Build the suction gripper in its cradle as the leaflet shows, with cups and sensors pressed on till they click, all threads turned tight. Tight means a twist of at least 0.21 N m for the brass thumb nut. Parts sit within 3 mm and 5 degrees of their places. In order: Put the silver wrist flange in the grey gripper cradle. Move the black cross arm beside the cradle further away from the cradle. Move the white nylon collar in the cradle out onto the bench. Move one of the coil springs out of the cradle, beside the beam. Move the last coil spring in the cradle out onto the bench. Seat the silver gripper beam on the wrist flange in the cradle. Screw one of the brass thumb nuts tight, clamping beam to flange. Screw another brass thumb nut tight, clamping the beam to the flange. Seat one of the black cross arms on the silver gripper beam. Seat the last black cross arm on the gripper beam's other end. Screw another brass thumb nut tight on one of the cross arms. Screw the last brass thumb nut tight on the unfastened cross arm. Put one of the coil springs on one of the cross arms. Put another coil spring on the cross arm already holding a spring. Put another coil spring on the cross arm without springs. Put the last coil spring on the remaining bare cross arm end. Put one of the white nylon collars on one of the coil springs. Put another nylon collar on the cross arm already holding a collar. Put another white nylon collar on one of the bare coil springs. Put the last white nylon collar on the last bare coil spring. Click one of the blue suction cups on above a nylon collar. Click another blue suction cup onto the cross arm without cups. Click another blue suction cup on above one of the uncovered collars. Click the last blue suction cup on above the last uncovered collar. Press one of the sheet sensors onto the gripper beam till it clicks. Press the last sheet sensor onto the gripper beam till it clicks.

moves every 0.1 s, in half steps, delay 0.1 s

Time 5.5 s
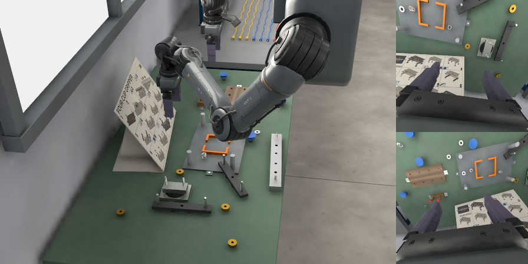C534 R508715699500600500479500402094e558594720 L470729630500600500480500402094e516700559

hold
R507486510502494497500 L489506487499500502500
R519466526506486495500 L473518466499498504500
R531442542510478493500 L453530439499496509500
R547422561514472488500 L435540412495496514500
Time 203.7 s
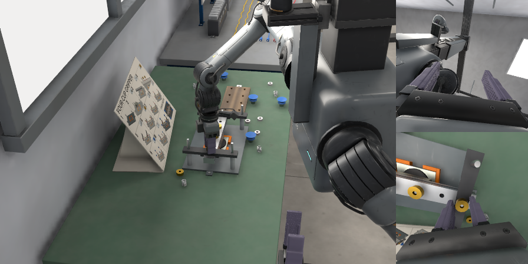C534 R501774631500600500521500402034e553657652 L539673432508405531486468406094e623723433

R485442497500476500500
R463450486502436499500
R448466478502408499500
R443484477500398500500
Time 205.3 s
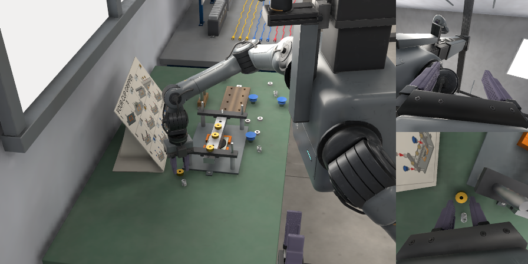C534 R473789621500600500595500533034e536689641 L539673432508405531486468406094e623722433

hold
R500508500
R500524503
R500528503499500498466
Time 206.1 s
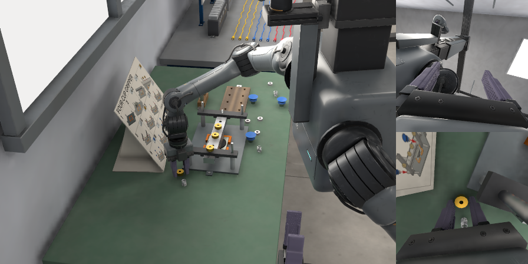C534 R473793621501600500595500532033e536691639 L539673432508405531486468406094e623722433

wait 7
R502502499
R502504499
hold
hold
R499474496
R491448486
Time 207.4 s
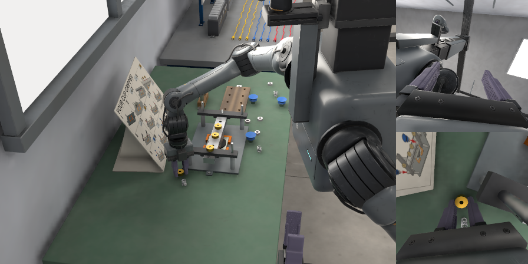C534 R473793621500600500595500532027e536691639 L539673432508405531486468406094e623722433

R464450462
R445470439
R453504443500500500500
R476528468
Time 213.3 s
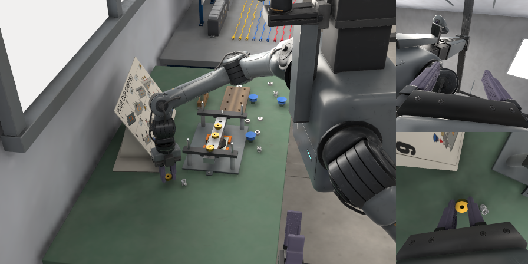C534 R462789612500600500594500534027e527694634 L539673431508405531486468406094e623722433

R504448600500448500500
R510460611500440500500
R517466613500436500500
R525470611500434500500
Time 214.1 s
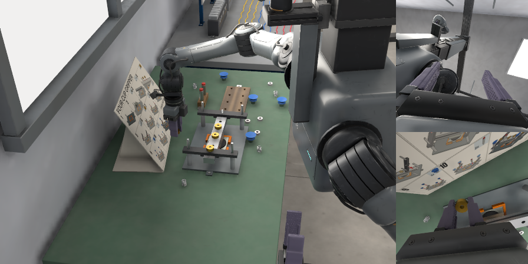C534 R471771657500600500531500595027e538675646 L539673432508405531486468406094e623722433

R572476591500430500500
R579478585500430500500
R586478577501432502500
R591480571501434502500
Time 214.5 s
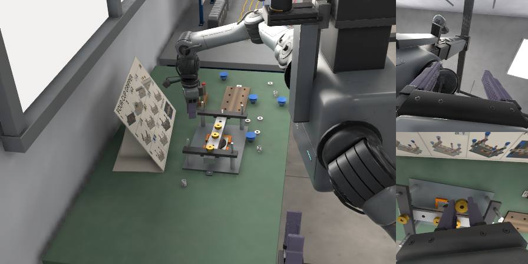C534 R487765678500600500478500598027e547665650 L539673432508405531486468406094e623722433

R593482561500438500500
R590486551500444500500
R571496537500458500500
R549504522499472498500
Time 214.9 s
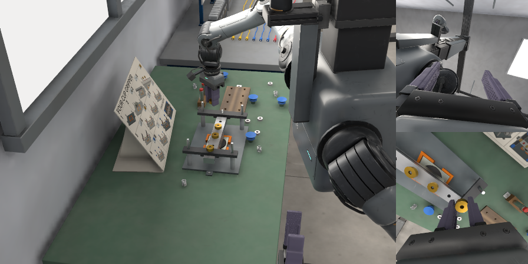C534 R507761692500600500436500576027e557651652 L539673432508405531486468406094e623722433

R524504511500486500500
hold
hold
hold
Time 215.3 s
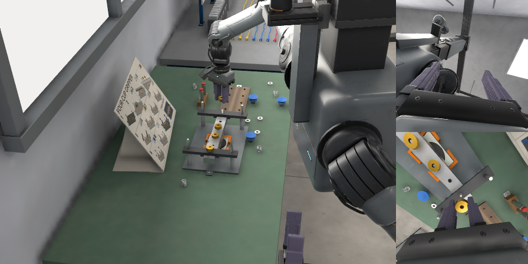C534 R514762695499600500426500567027e559648652 L539673432508405531486468406094e623722433

hold
R502518499
R503536497
R502536496
R502524499
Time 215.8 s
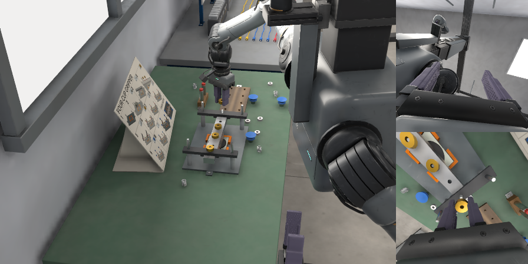C534 R514766694500600500426500567027e558651652 L539673432508405531486468406094e623722433

R500520500
R500520500
R500520500
R500518500
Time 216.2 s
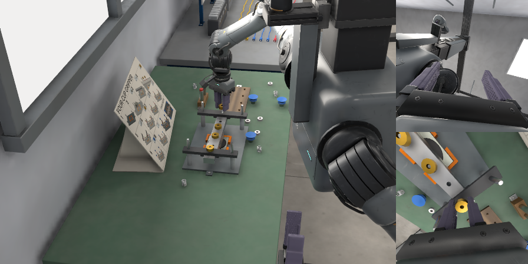C534 R514771694500600500426500567027e556654652 L539673432508405531486468406094e623722433

R500512500
hold
R499500498
hold
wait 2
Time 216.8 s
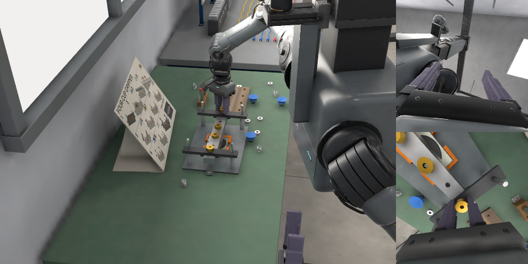C534 R514774694500600500426500567027e556656652 L539673432508405531486468406094e623722433

R499500498500546500500
R499500498500594500500
R499500498500608500500
R499500498500608500500
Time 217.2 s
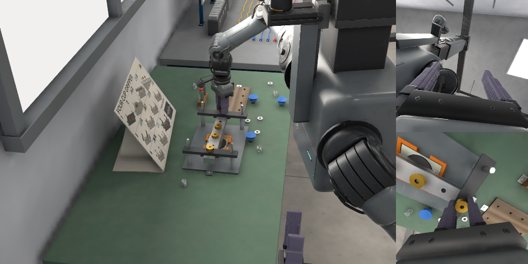C534 R514774694500600500464500593027e556656652 L539673432508405531486468406094e623722433

R499500498499608498500
R499500498499610498500
R499500498500610500500
R499500498500610500500
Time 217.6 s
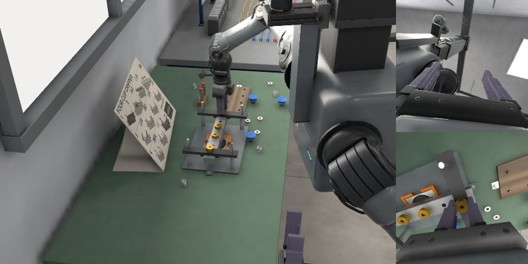C534 R514774694500600500546500589027e556657652 L539673432508405531486468406094e623722433

R499500498500610500500
R499500498500608500500
R499500498500608500500
R499500498500610500500
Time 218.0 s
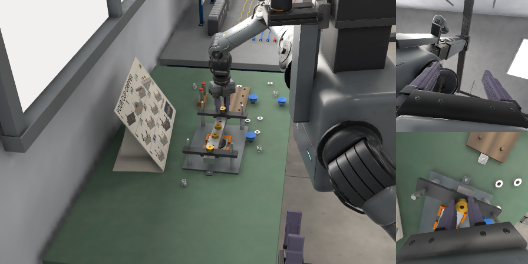C534 R514774694500600500597500525027e556657652 L539673432508405531486468406094e623722433

R499500498500610500500
R499500498500610500500
R499500498500610500500
R499500498500610500500
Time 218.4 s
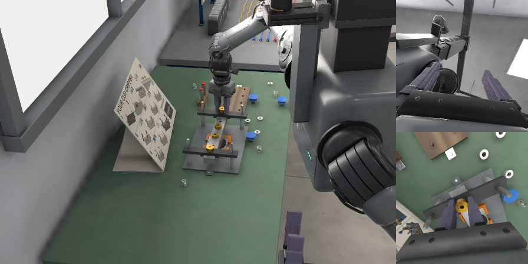C534 R514774694500600500583500444027e556657652 L539673432508405531486468406094e623722433

R499500498500610500500
R499500498500608500500
R499500498500608500500
R499500498500610500500
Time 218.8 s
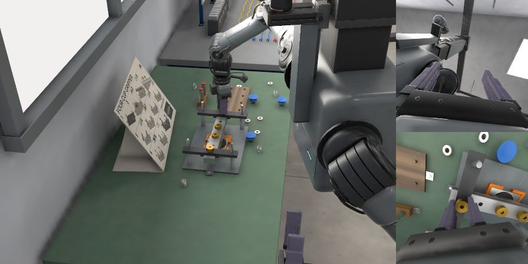C534 R514774694500600500513500401027e556657652 L539673432508405531486468406094e623722433

R499500498500610500500
R499500498500608500500
R499500498500610500500
R499500498500610500500
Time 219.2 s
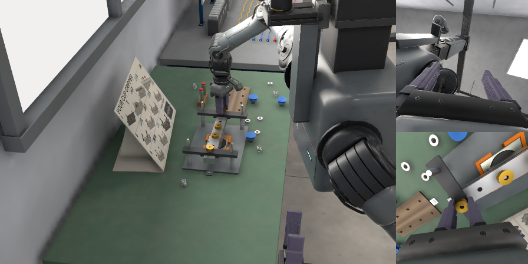C534 R514774694500600500435500424027e556657652 L539673432508405531486468406094e623722433

R499500498500610500500
R499500498500602500510
R499500498500562500507
hold
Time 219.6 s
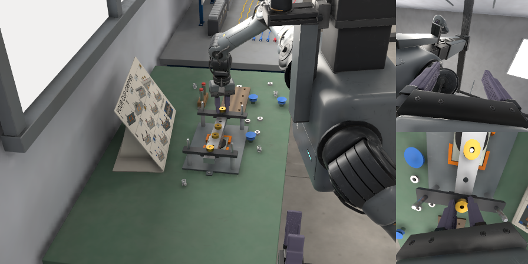C534 R514774694500600500400500492027e556657652 L539673432508405531486468406094e623722433

hold
R500500500500500500500
R501500502
R501500502500492500500
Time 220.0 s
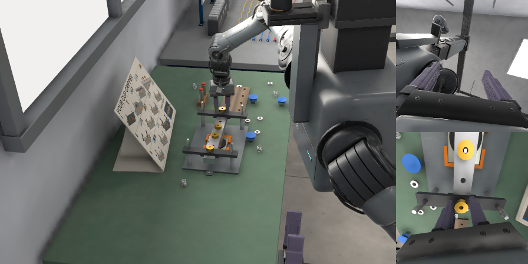C534 R514774694500600500400500495034e556657652 L539673431508405531486468406094e623722433

R500500500500452500500
R500500500500412500500
R500500500500394500500
R500500500500390500500
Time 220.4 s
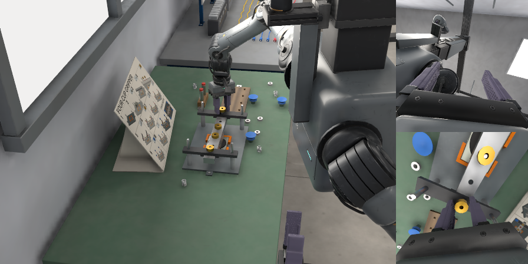C534 R514774694500600500413500451034e556657652 L539673432508405531486468406094e623722433

R500500500500390500500
R500500500500392500500
R500500500500392500500
R500500500500390500500
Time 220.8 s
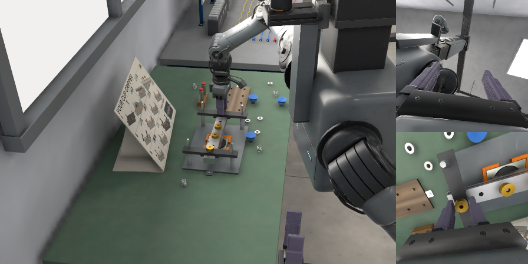C534 R514774694500600500479500402034e556657652 L539673432508405531486468406094e623722433

R500500500500390500500
R500500500500392500500
R500500500500392500500
R500500500500390500500e506504501 Le498500501
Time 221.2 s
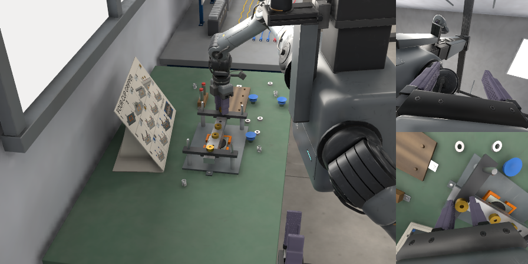C534 R514774694500600500559500419034e555657652 L539673432508405531486468406094e623722433

R500500500501390502500
R498500501501384502500
R503500500502388499500
R500500500500390500500
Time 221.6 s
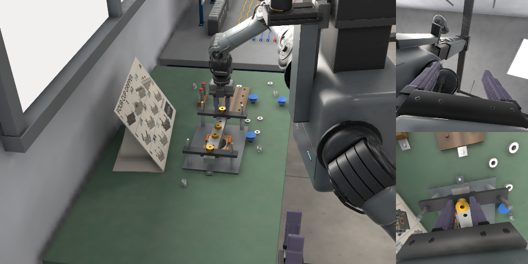C534 R514774694500600500600500490034e556657652 L539673432508405531486468406094e623722433

R500500500500390500500
R500500500500392500500
R500500500500392500500
R500500500500390500500
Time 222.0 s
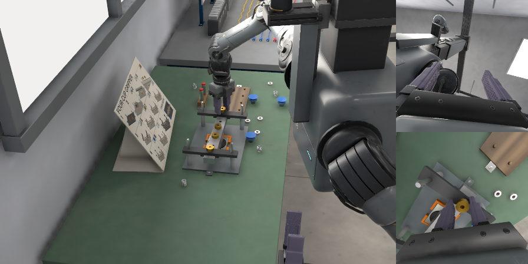C534 R514774694500600500573500568034e556657652 L539673432508405531486468406094e623722433

R500500500500390500500
R500500500500392500500
R500500500500392500500
R500500500500390500500
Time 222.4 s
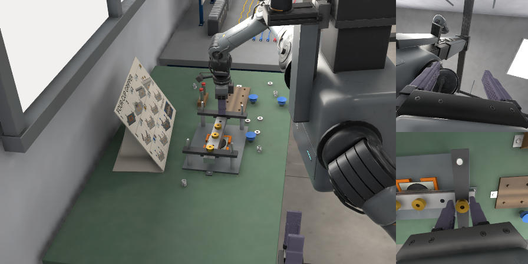C534 R514774694500600500498500600034e556657652 L539673432508405531486468406094e623722433

R500500500500390500500
R500500500500398500466
R500500500500438500500
R500500500500480500500
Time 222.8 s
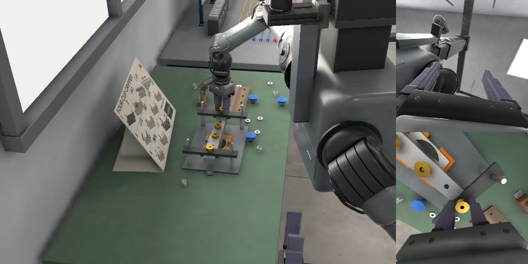C534 R514774694500600500428500570034e555656652 L539673432508405531486468406094e623722433

hold
hold
hold
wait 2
R500500500500546500500
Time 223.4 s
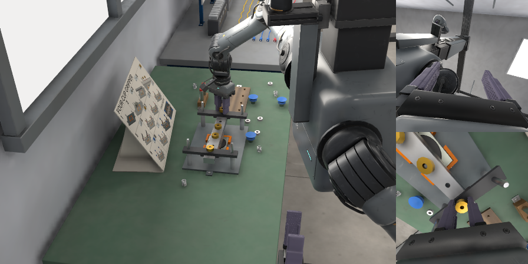C534 R514774694500600500426500567027e555656652 L539673432508405531486468406094e623722433

R500500500500594500500
R500500500500608500500
R500500500500608500500
R500500500500608500500
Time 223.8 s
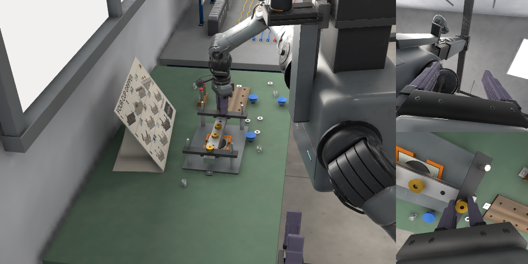C534 R514774694500600500474500596027e555657652 L539673432508405531486468406094e623722433

R500500500500610500500
R499500498500610500500
R499500498500608500500
R500500497500610500500
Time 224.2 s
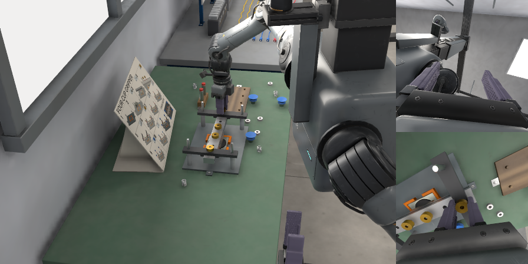C534 R514774694500600500555500584027e555657652 L539673432508405531486468406094e623722433

R500500497500610500500
R499500498500610500500
R499500498500608500500
R499500498500608500500
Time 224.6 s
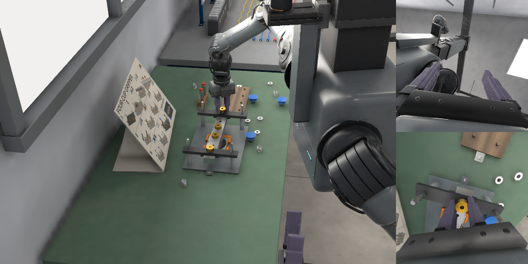C534 R514774695500600500599500514027e555657652 L539673432508405531486468406094e623722433

R499500498500610500500
R497500497500610500500
R497500497500610500500
R497500497500610500500
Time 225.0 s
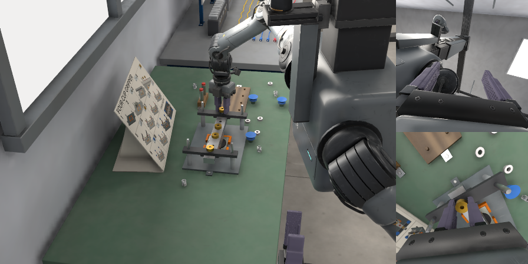C534 R514774694500600500577500436027e556657652 L539673432508405531486468406094e623722433

R497500497500608500500
R499500498500608500500
R497500500500610500500
R497500500500610500500
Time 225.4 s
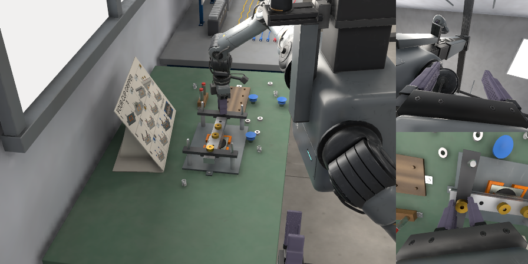C534 R514774694500600500503500400027e556657652 L539673432508405531486468406094e623722433

R497500500500608500500
R497500500500610500500
R497500500500610500500
R497500500500610500500
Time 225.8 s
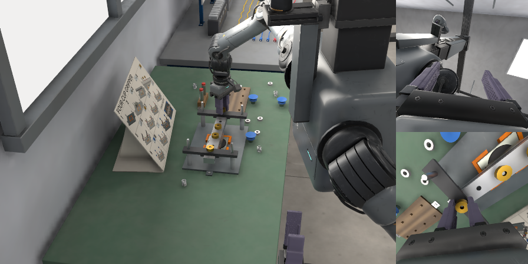C534 R514774694500600500427500432027e556657652 L539673432508405531486468406094e623722433

R500500500500602500510
R500500500500562500507
R500500500500520500500
hold
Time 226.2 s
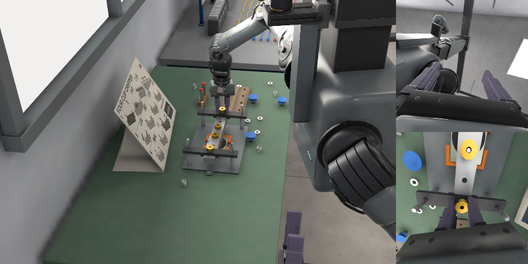C534 R514774694500600500400500494032e556657652 L539673432508405531486468406094e623722433

R500500500500492500500
R500500500500454500500
R500500500500412500500
R500500500500394500500
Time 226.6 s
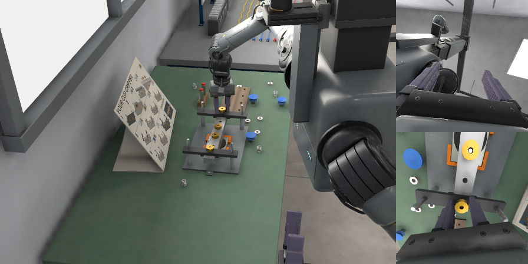C534 R514774694500600500402500480034e556657652 L539673432508405531486468406094e623722433

R500500500500390500500
R500500500500390500500
R500500500500390500500
R500500500500390500500
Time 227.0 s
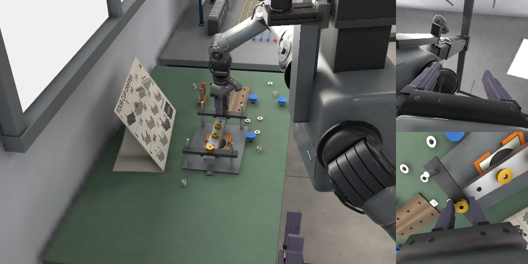C534 R514774694500600500449500414034e555657652 L539673432508405531486468406094e623722433

R501500502500390500500
R501500502501392502500e503502500
R500500500501392502500
R499498498500390500500
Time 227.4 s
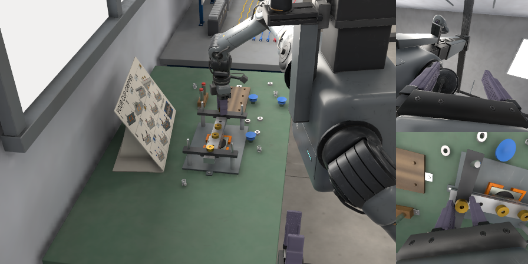C534 R514774694500600500531500405034e556657652 L539673432508405531486468406094e623722433

R502500499500390500500
R500500500500392500500
R500500500500392500500
R500500500500390500500
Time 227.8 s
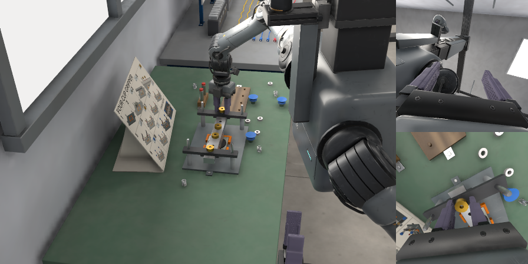C534 R514774694500600500592500460034e556657652 L539673432508405531486468406094e623722433

R500500500500390500500
R498500501500392500500
R500500500500392500500
R500500500500390500500
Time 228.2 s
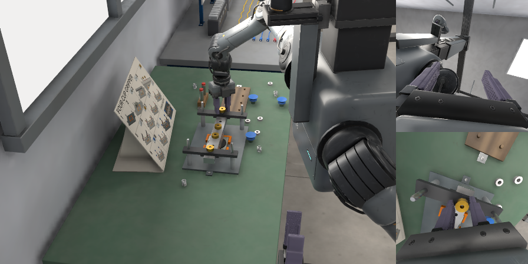C534 R514774694500600500591500542034e555657652 L539673432508405531486468406094e623722433

R500500500500390500500
R500500500498390501500
R500500500498390501500
R500500500501392502500
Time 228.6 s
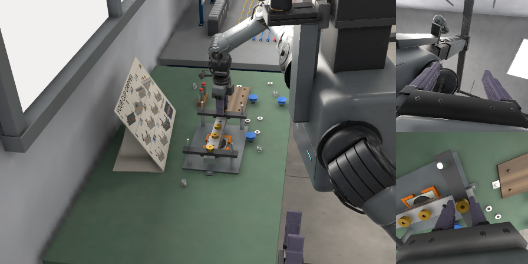C534 R514774694500600500528500596034e555657652 L539673432508405531486468406094e623722433

R500500500501392502500
R500500500500390500500
R498500501500398500466
R500500500500438500500
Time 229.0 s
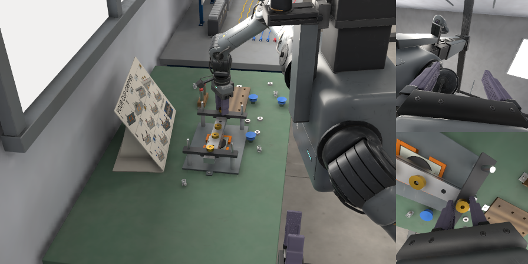C534 R514774694500600500447500585034e555656652 L539673432508405531486468406094e623722433

R500500500500480500500
hold
hold
hold
R500500500500546500500
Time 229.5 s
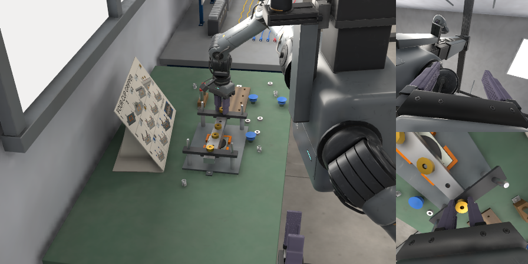C534 R514774694500600500426500567027e555656652 L539673432508405531486468406094e623722433

R500500500500594500500
R500500500500608500500
R500500500500608500500
R502500499499610498500
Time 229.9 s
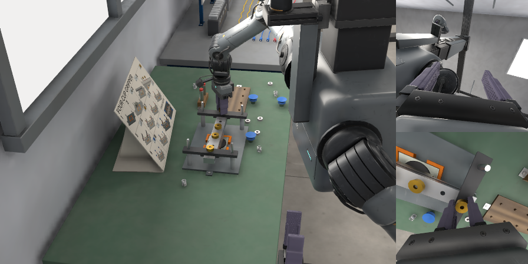C534 R514774694500600500474500596027e555656652 L539673432508405531486468406094e623722433

R502500499499610498500
R502500499500608500500
R502500499500610500500
R500500497500610500500
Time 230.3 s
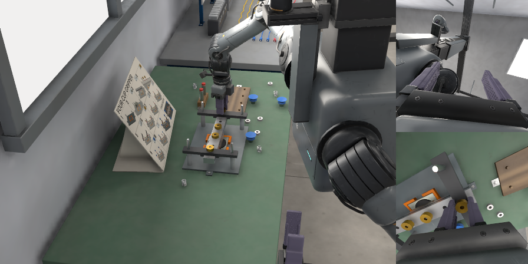C534 R514774694500600500554500584027e555656652 L539673432508405531486468406094e623722433

R500500497500610500500
R500500497500610500500
R499500498500608500500
R497500497498608501500
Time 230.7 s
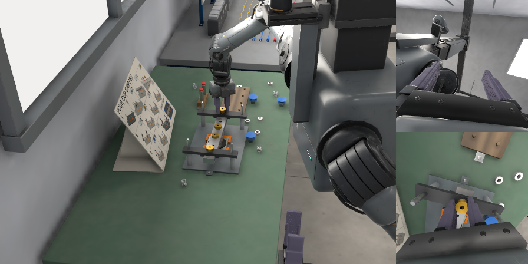C534 R514774695500600501599500514027e555657652 L539673432508405531486468406094e623722433

R497500497498610501500
R497500497500610500500
R497500497500608500500
R497500497498610501500
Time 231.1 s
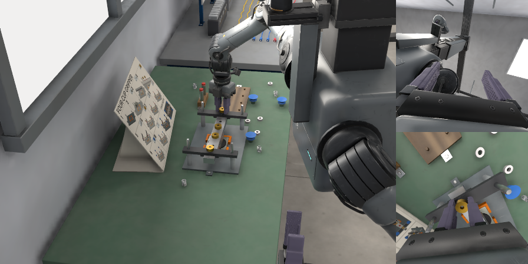C534 R515774695500600501576500436027e555657652 L539673432508405531486468406094e623722433

R496500498498610501500
R496500498500608500500
R496500498500608500500
R496500498500610500500
